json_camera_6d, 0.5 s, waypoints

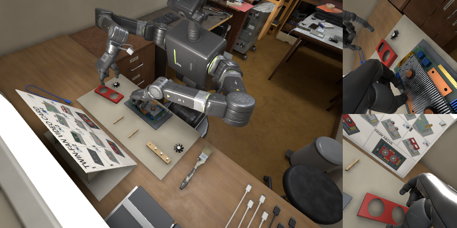R -308 -172 846, -8 59 80, -66 58 -49, 44, tips 15 6 124, 15 87 125, 6 44 74, -10 40 66, -21 39 60. L -158 -37 852, -22 69 69, 75 57 -33, 0, tips 14 -39 124, 17 -57 125, 7 -44 66, -10 -41 59, -22 -41 54. Base. Camera 1531, 9 -58 -81
{"right": {"position": [-0.308, -0.172, 0.846], "rotation": [0.751, 0.566, -0.339, -0.655, 0.577, -0.488], "gripper": 0.044, "thumb": [0.015, 0.006, 0.124], "index": [0.015, 0.087, 0.125], "middle": [0.006, 0.044, 0.074], "ring": [-0.010, 0.040, 0.066], "little": [-0.021, 0.039, 0.060]}, "left": {"position": [-0.158, -0.037, 0.852], "rotation": [0.618, -0.450, 0.645, 0.755, 0.570, -0.326], "gripper": 0.000, "thumb": [0.014, -0.039, 0.124], "index": [0.017, -0.057, 0.125], "middle": [0.007, -0.044, 0.066], "ring": [-0.010, -0.041, 0.059], "little": [-0.022, -0.041, 0.054]}, "base": [0.000, 0.000, 0.000]}

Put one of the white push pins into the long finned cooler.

{"right": {"position": [-0.308, -0.172, 0.846], "rotation": [0.751, 0.567, -0.338, -0.655, 0.577, -0.488], "gripper": 0.043, "thumb": [0.015, 0.007, 0.124], "index": [0.015, 0.087, 0.125], "middle": [0.006, 0.044, 0.074], "ring": [-0.010, 0.040, 0.066], "little": [-0.021, 0.039, 0.060]}, "left": {"position": [-0.156, -0.045, 0.841], "rotation": [0.619, -0.451, 0.643, 0.755, 0.568, -0.328], "gripper": 0.004, "thumb": [0.016, -0.034, 0.124], "index": [0.017, -0.061, 0.125], "middle": [0.007, -0.044, 0.067], "ring": [-0.010, -0.041, 0.060], "little": [-0.021, -0.040, 0.055]}, "base": [0.000, 0.000, 0.000]}
